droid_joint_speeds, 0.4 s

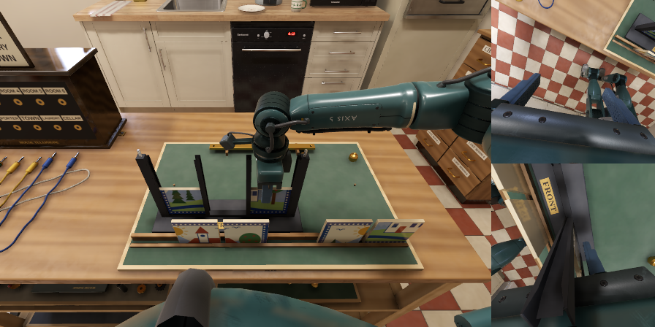R joints 88 36 -101 104 -95 79 -10, 440 -127 906, 0 0 -100, 98 -19 0, 35. L joints 10 119 5 120 122 -89 28, 315 373 1135, 0 0 -100, 0 -100 0, 110. Torso joints 412. Base. Head -11 45. Camera 109 -16 1342, 69 -13 -71, -19 -98 0

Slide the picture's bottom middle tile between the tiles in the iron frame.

[0.21, 0.05, 0.16, 0.13, 0.22, 0.23, 0.05, 0.68, 0.00, 0.00, 0.00, 0.00, 0.00, 0.00, 0.00, 0.00, 0.000, 0.000, 0.000, 0.000, 0.00, 0.00]
